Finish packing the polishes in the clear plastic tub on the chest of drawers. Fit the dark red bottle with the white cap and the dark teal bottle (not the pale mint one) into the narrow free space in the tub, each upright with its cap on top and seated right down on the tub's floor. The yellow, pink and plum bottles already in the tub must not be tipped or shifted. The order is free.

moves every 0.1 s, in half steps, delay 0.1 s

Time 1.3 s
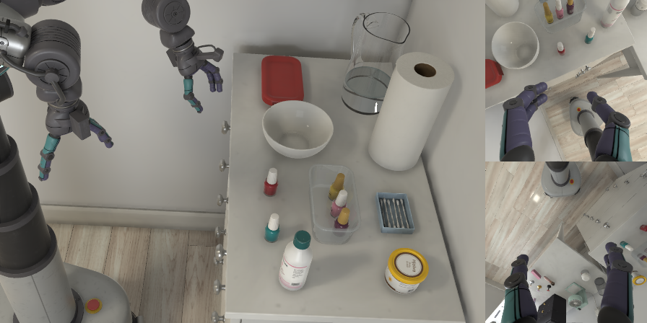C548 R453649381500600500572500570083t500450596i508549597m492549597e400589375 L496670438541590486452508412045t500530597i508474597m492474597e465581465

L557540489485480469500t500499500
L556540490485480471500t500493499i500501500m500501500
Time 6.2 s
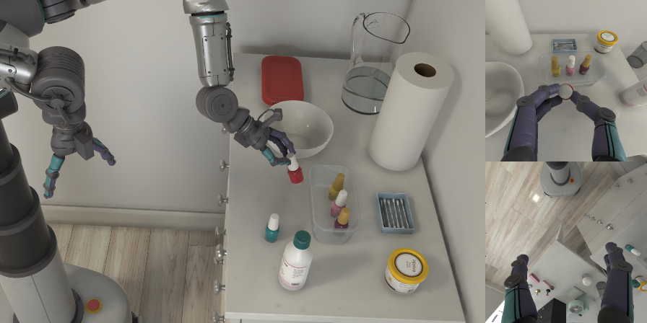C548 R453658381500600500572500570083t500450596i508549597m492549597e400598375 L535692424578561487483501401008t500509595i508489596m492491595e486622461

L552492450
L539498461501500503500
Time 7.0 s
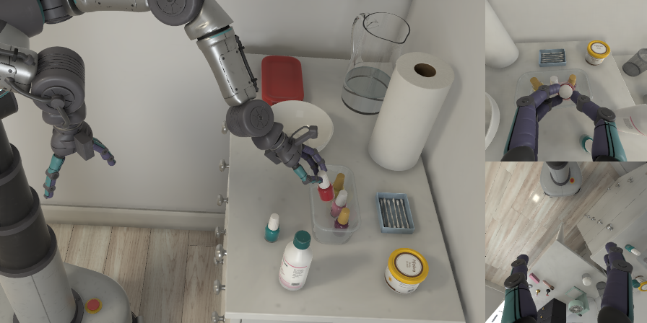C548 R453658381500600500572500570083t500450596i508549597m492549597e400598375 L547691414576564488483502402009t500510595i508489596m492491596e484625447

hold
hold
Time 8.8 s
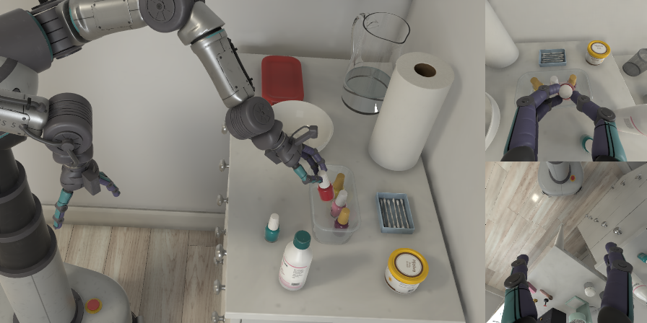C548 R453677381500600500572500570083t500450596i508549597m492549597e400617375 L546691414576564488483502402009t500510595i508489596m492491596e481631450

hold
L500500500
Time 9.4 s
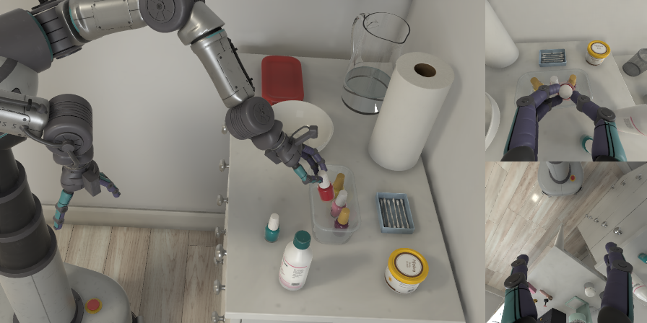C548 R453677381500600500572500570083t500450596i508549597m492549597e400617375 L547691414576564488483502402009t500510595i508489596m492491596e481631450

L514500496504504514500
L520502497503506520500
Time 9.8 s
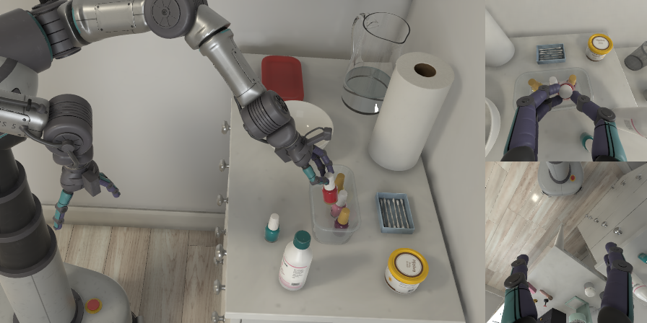C548 R453677381500600500572500570083t500450596i508549597m492549597e400617375 L550691413569572488480502402009t500510595i508489596m492491596e482635450

L515522499503508527500
L511534500502506518500
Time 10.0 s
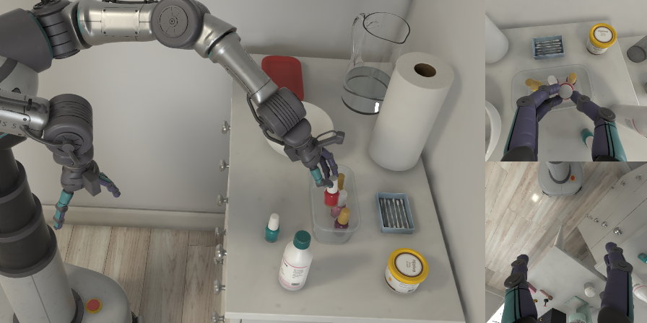C548 R453677381500600500572500570083t500450596i508549597m492549597e400617375 L552693413557581487477501403009t500510595i508489596m492491596e484641450

L506546500
L503554499501502503500
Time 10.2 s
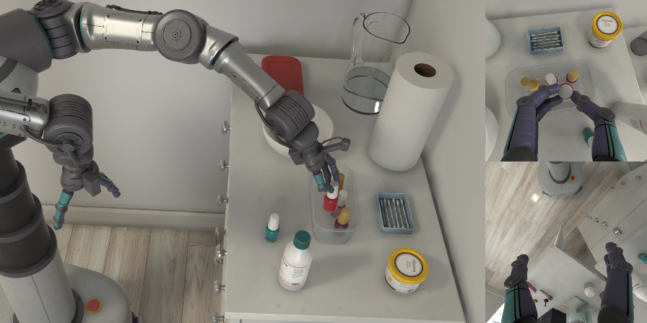C548 R453677381500600500572500570083t500450596i508549597m492549597e400617375 L553698413553584487475501403009t500510595i508489596m492491596e485647449

L500548500
L499536502t500492497m500502499
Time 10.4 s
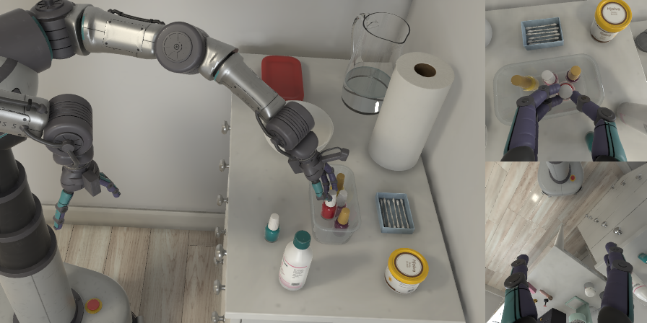C548 R453677381500600500572500570083t500450596i508549597m492549597e400617375 L553702413552584487475501403009t500510595i508489596m492491596e486652447

L500524500t500497499i500504499m500501500
L500518500t500501500i500499500m500499500
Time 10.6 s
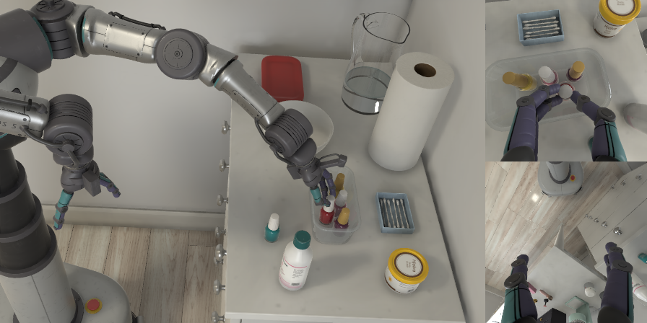C548 R453677381500600500572500570083t500450596i508549597m492549597e400617375 L553707413552584487474501403009t500510595i508489596m492491596e486654447

L498510499
Lt500501500i500499500m500499500
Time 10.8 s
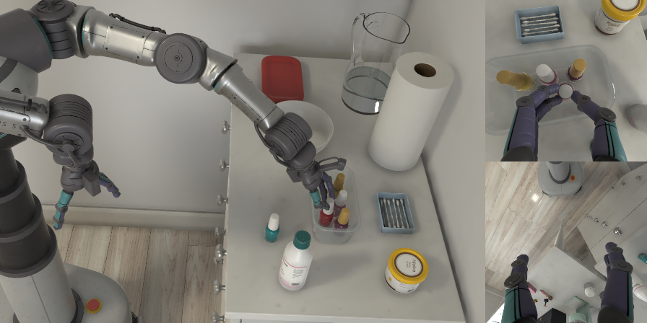C548 R453677381500600500572500570083t500450596i508549597m492549597e400617375 L553709413552584487474501403011t500511595i508487597m492491596e485656446

Lt500501500m500498500
L500500500t500502500i500498500m500497500
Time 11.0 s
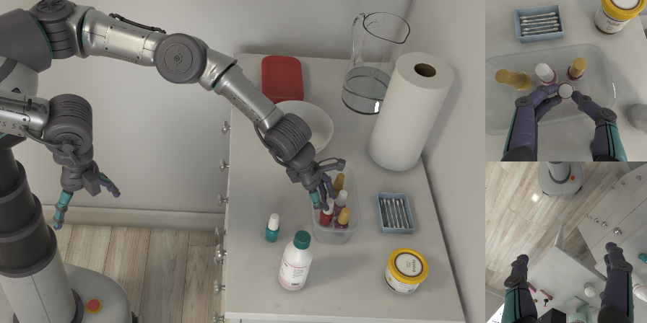C548 R453677381500600500572500570083t500450596i508549597m492549597e400617375 L553709413552584487474501403012t500511595i508487597m492491596e485656446

Lt500506500i500495500m500493500
Li500495500m500493501
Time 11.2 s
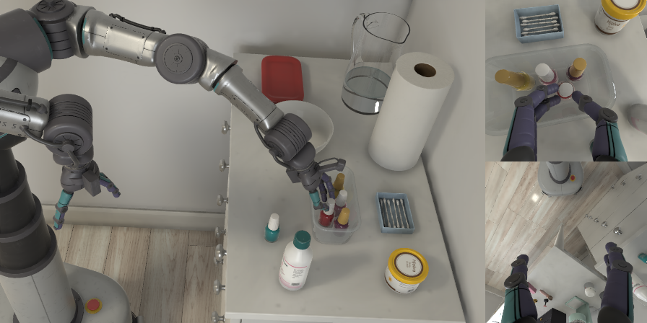C548 R453677381500600500572500570083t500450596i508549597m492549597e400617375 L553709413552584487474501403014t500513595i508486597m492489596e485656446

Lt500505501i500497500
hold
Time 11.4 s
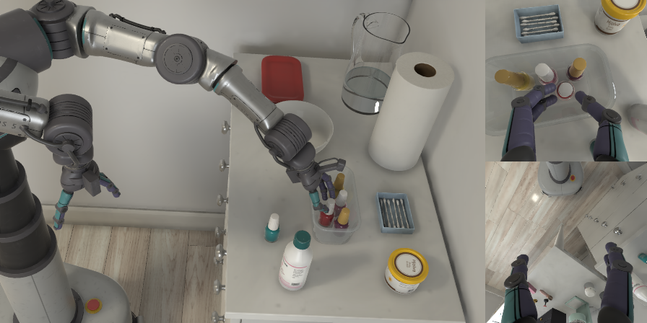C548 R453677381500600500572500570083t500450596i508549597m492549597e400617375 L553709413552584487474501403022t500517595i508483597m492484596e485656446

Lm500498500
Lt500501500
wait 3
L496484501
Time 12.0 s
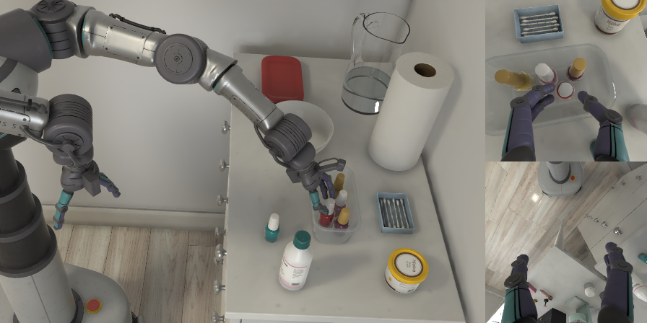C548 R453677381500600500572500570083t500450596i508549597m492549597e400617375 L553709413552584487474501403026t500519596i508482597m492482597e485656446

L485466499t500502500i500498500m500498500
L460460492499496496500t500503500i500497500m500497500
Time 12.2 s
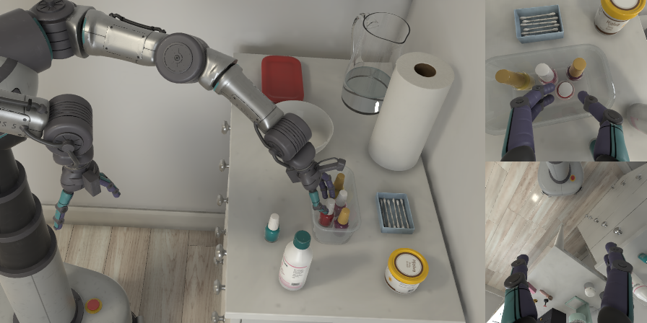C548 R453677381500600500572500570083t500450596i508549597m492549597e400617375 L553708413552584487474501403026t500519596i508482597m492482597e486655447

L434464483499492491500i500497500
L412478473498488489500e464402475
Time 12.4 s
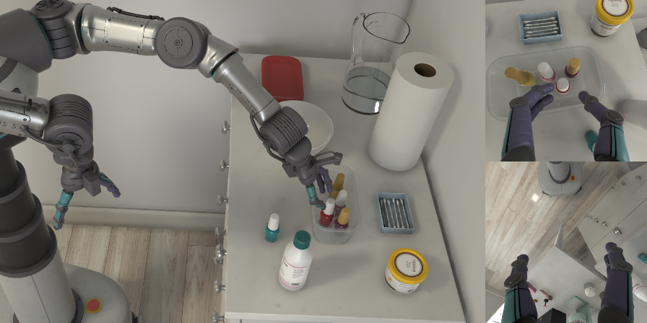C548 R453677381500600500572500570083t500450596i508549597m492549597e400617375 L551704412553584487475501403028t500520596i508481597m492481597e485647449

L401492469496486488500
L410498472495486490500
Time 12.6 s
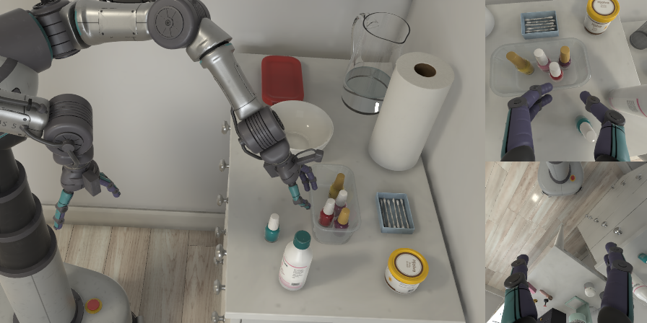C548 R453677381500600500572500570083t500450596i508549597m492549597e400617375 L543701410557582488478501402031t500522596i508480597m492479597e482637447

L427500478496486492500
L452500487498490495500
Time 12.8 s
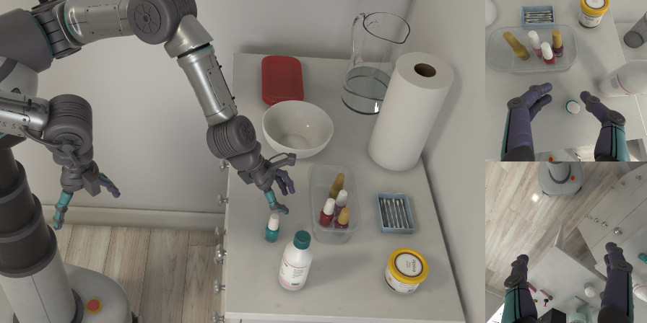C548 R453677381500600500572500570083t500450596i508549597m492549597e400617375 L531700406562578490484501401032t500522596i508479597m492479597e476629440

L471500492
L487500495498498499500
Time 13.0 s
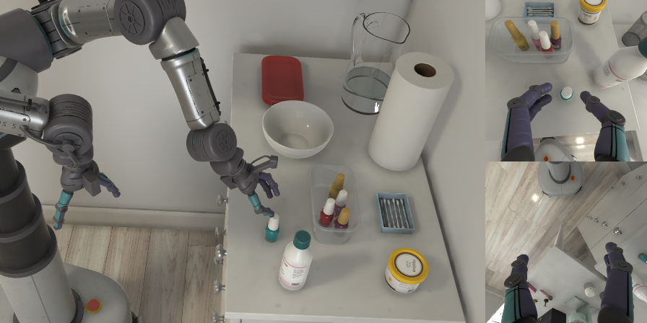C548 R453677381500600500572500570083t500450596i508549597m492549597e400617375 L525700404564577492488500401032t500522596i508479597m492479597e473627437

hold
hold
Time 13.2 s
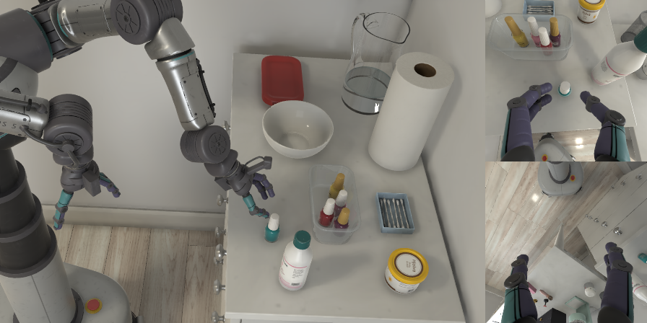C548 R453677381500600500572500570083t500450596i508549597m492549597e400617375 L524700404564576492488500401032t500522596i508479597m492479597e472626436

hold
hold
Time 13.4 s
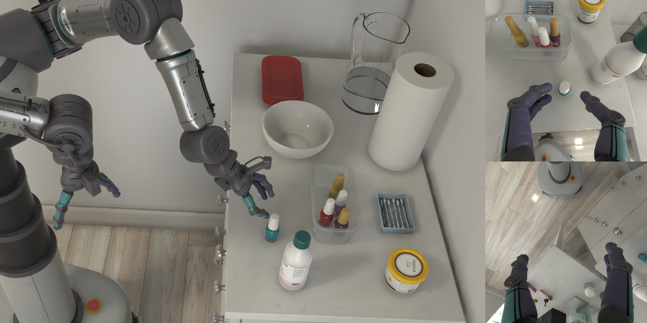C548 R453677381500600500572500570083t500450596i508549597m492549597e400617375 L524700404564576492488500401032t500522596i508479597m492479597e472626436

hold
hold
L506514500503500499500t500497500i500503500m500503500
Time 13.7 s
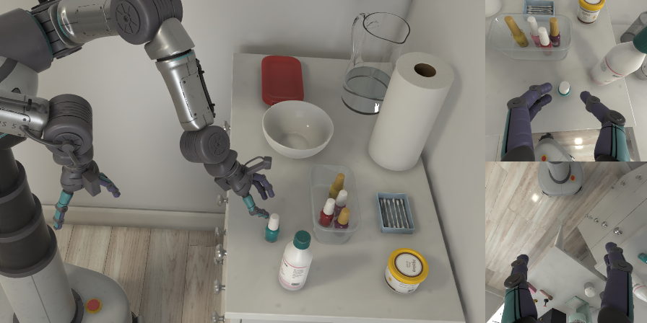C548 R453677381500600500572500570083t500450596i508549597m492549597e400617375 L524700403564576492488500401032t500522596i508479597m492479597e472626436

L515530499t500495499i500504500
L518538498t500499500i500501500m500501500
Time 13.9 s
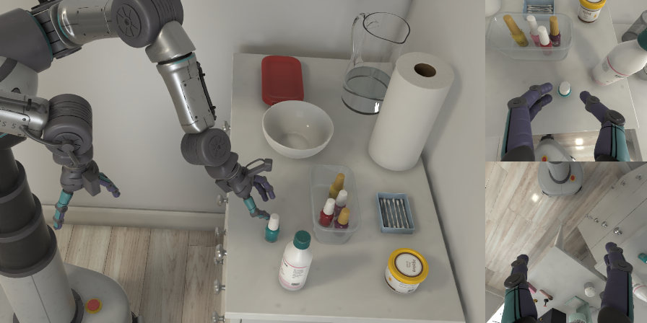C548 R453677381500600500572500570083t500450596i508549597m492549597e400617375 L525702403565576493488501401029t500521596i508480597m492480597e472628435

L515538499t500498500i500503500m500503500
L509530499t500496500i500505500m500506500
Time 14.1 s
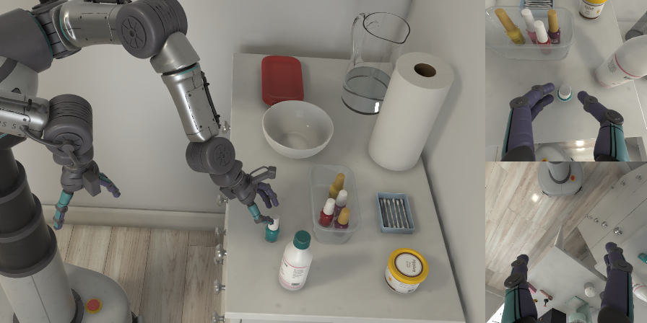C548 R453677381500600500572500570083t500450596i508549597m492549597e400617375 L527706403565576493488501401027t500519596i508481597m492481597e474631434

L507520498m500505500
L503510499t500495500i500505500m500505500
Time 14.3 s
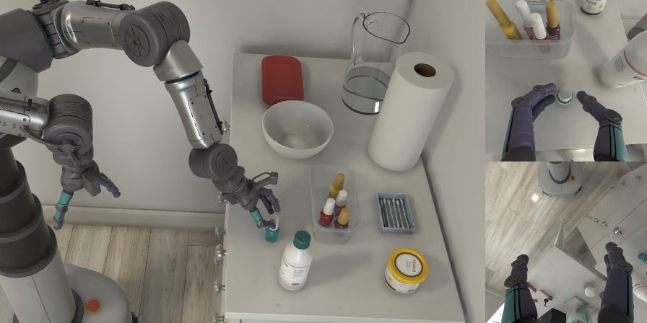C548 R453677381500600500572500570083t500450596i508549597m492549597e400617375 L527710403565576493488501401021t500517596i508484597m492484597e475634433

L500504500t500495500i500505500m500505500
Lt500496500i500505500m500505500
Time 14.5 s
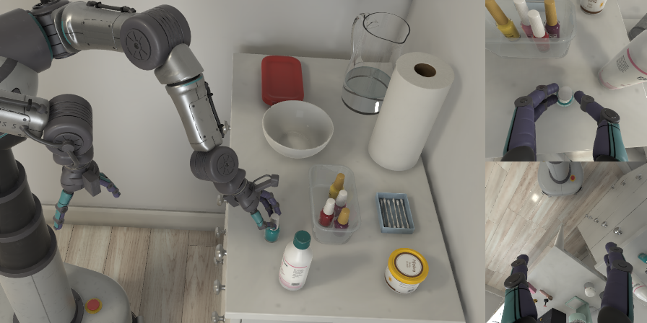C548 R453677381500600500572500570083t500450596i508549597m492549597e400617375 L528710403565576493488501401016t500514596i508487597m492487597e475636433

Lt500497499i500503499m500503499
Lt500491496i500507497m500506497
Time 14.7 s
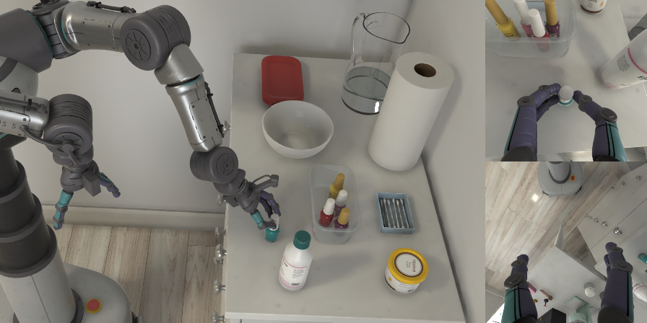C548 R453677381500600500572500570083t500450596i508549597m492549597e400617375 L528711403565576493488501401013t500513596i508488597m492488597e475636433

Lt500486493i500511495m500510495
Lt500485492i500511495m500511495
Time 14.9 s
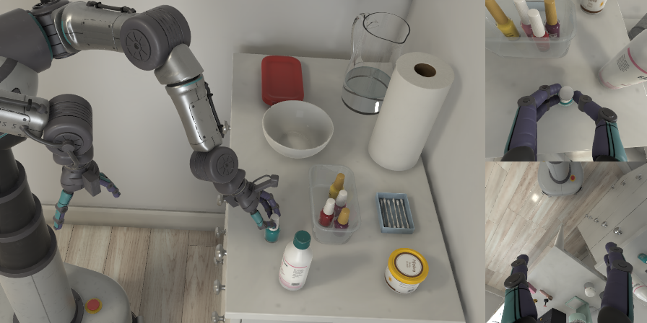C548 R453677381500600500572500570083t500450596i508549597m492549597e400617375 L528711403565576493488501401011t500512595i508489596m492489596e475636433

Lt500485493i500512495m500511496
hold
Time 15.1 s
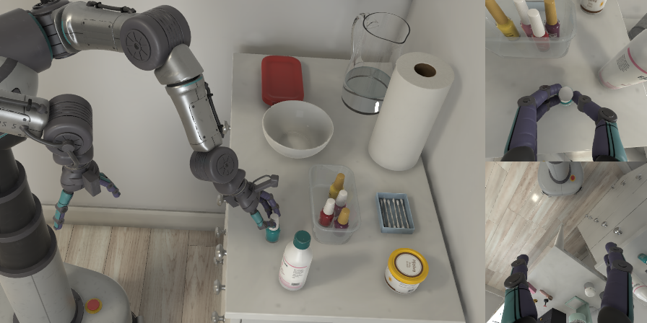C548 R453677381500600500572500570083t500450596i508549597m492549597e400617375 L528711403565576493488501401010t500511595i508490596m492490596e475636433

L499496502
L501484503
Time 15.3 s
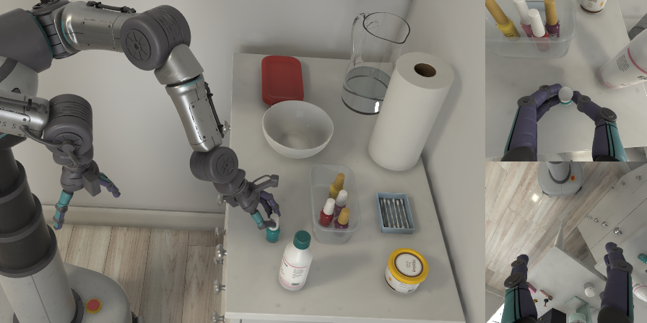C548 R453677381500600500572500570083t500450596i508549597m492549597e400617375 L528711403565576493488501401010t500510595i508490596m492490596e475636433

L503468503
L507444509499500502500
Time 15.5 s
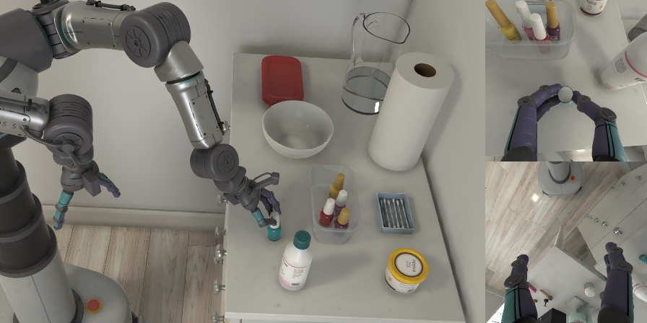C548 R453677381500600500572500570083t500450596i508549597m492549597e400617375 L528708403564576493488501401010t500510595i508490596m492490596e475635433

L515426516501500503500
L528426533501500503500
